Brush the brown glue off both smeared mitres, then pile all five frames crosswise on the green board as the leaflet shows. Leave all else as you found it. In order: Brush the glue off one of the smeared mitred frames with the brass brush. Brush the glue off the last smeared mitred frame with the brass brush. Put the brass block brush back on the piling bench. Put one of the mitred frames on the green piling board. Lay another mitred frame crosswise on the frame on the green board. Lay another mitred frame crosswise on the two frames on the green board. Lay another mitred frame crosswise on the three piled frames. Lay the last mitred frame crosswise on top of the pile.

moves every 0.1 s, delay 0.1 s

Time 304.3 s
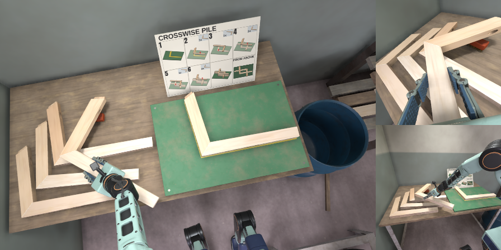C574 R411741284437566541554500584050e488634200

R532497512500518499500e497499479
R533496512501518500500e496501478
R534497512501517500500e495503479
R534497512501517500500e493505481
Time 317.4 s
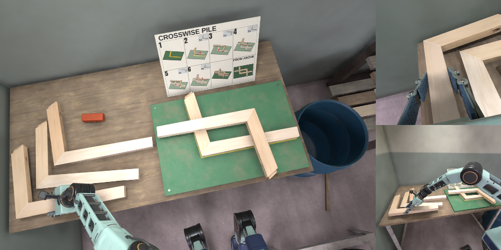C574 R366754248430570487482501598049e475657214

hold
R500497500502500501500
hold
hold
hold
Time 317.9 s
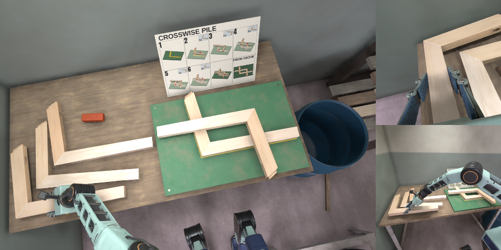C574 R366754248430570487482500598049e475657214

hold
R502487501
R504474502
R509464503502500500500
R516462505
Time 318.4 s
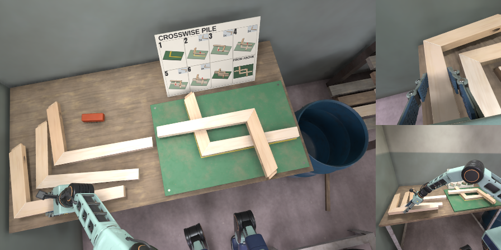C574 R368745248430570488482499598049e478651212

R525467509501500500500
R534475512
R541485514
R545492515501499500500e521480504
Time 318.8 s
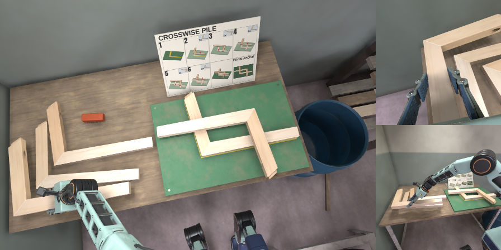C574 R380735252430570488483499598049e487639212

R549496516
R551496517
R553496518
R552497517
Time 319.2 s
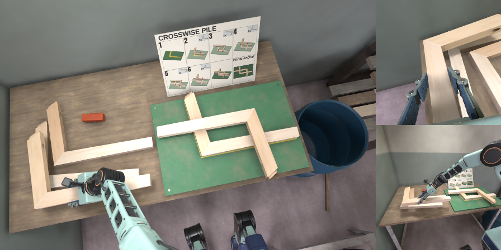C574 R401733259430570488482499598049e498631215

R552497518
R552497517
R552497517
R553498518
